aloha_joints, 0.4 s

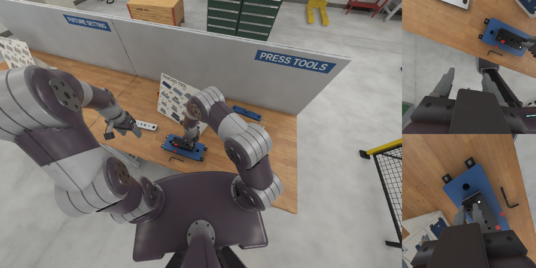R joints -32 39 36 85 0 21 167, 394 16 93, 0 0 -100, -71 71 0, 20. L joints 20 5 18 115 0 41 -34, 359 296 314, 1 0 -100, -25 -97 -1, 66. Torso joints 854. Base. Camera 9 -4 863, 50 -5 -86, -9 -100 0
[0.341, 0.090, 0.311, 2.014, -0.002, 0.717, -0.595, 0.70, -0.551, 0.683, 0.622, 1.476, -0.008, 0.362, 2.914, 0.21, 0.854, 0.000, 0.000, 0.000]

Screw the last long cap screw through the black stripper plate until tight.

[0.341, 0.090, 0.310, 2.014, -0.002, 0.718, -0.595, 0.70, -0.553, 0.687, 0.622, 1.475, -0.014, 0.360, 2.485, 0.21, 0.854, 0.000, 0.000, 0.000]
